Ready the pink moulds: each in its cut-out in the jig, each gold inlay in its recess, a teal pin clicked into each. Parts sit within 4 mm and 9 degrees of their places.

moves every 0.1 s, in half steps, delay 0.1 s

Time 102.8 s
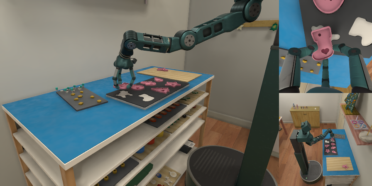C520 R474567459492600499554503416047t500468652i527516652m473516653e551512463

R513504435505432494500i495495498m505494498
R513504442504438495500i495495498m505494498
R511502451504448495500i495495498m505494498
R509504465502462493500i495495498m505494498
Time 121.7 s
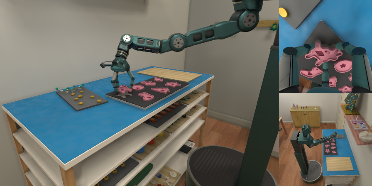C520 R471571470500600500547500588069t500458652i536521652m461522652e545514485

Ri496502500m506492499
Ri496502500m506492499
R500502500500498500500i495502500m507492499
R503508498500496500500i495502499m507492498
R503510498500496500500i495502499m507492498
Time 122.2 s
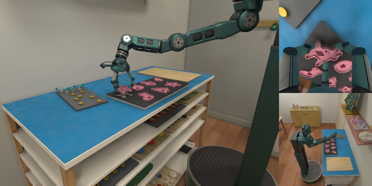C520 R471572470500600500546500589069t500458652i536521652m461522652e545514485

R503512498500496500500i495502499m506492498
R502512499i496502500m505492499
R502512499i496502500m506492499
R502510499i496502500m506492499
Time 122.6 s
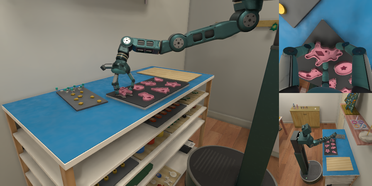C520 R471575469500600500545500590070t500458652i536521652m461522652e545515485

R500508500i495502500m507491499
R500506500t500502500i497501500m504495499
Rt500501500i499500500m500499500
Rt500499500i501500500m499501500
